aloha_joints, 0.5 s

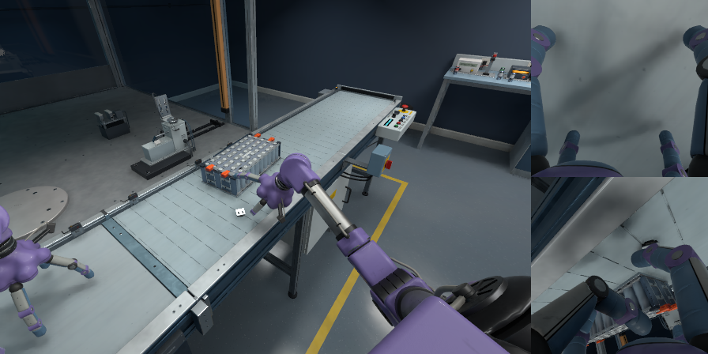R joints 19 30 92 65 -94 8, 699 -423 63, 53 12 -84, 77 34 54, 86, tips 0 34 121, 35 0 179, 0 140 160, -35 0 179. L joints 49 0 55 48 -131 138, 736 258 42, 0 0 -100, 0 -100 0, 195, tips 0 110 179, 110 0 179, 0 -110 179, -110 0 179. Camera 94 -48 696, 68 -44 -58, -55 -84 0
[0.851, 0.000, 0.962, 0.831, -2.283, 2.401, 1.00, 0.000, 0.110, 0.179, 0.110, 0.000, 0.179, 0.000, -0.110, 0.179, -0.110, 0.000, 0.179, 0.327, 0.530, 1.610, 1.142, -1.635, 0.136, 0.44, 0.000, 0.034, 0.121, 0.035, 0.000, 0.179, 0.000, 0.140, 0.160, -0.035, 0.000, 0.179]

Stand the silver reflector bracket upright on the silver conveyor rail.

[0.851, 0.000, 0.963, 0.830, -2.284, 2.401, 1.00, 0.000, 0.110, 0.179, 0.110, 0.000, 0.179, 0.000, -0.110, 0.179, -0.110, 0.000, 0.179, 0.240, 0.251, 1.760, 0.572, -1.494, 0.549, 0.44, 0.000, 0.034, 0.121, 0.034, 0.000, 0.179, 0.000, 0.140, 0.160, -0.034, 0.000, 0.179]
